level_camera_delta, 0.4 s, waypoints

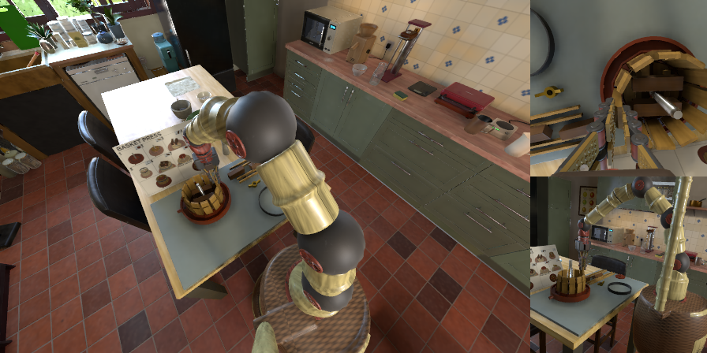R -232 715 476, 1 100 0, -91 1 -41, 9. Base. Camera 911, 0 82 57, 100 0 0

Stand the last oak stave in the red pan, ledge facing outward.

R500506500500501500491 B500500500
